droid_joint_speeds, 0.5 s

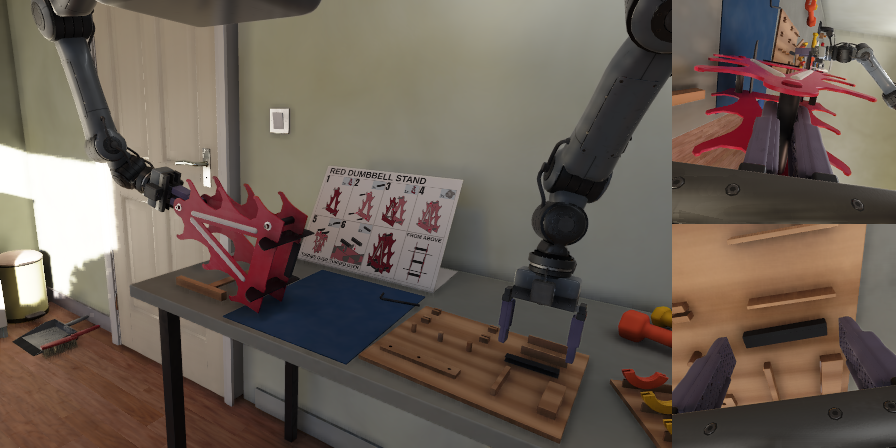R joints 50 55 -102 78 -48 -10 -67, 326 -414 46, -14 1 -99, -3 -100 0, 94. L joints 41 76 -119 88 25 57 -55, 242 335 193, 19 -94 -30, 0 -31 95, 14. Torso joints 650. Base. Camera -415 -477 400, 82 52 -24, 54 -84 4

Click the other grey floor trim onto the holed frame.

[-0.06, -0.10, -0.01, -0.17, 0.07, 0.04, -0.05, 0.00, 0.00, 0.00, 0.00, 0.00, 0.00, 0.00, 0.00, 1.00, 0.000, 0.000, 0.000, 0.000]
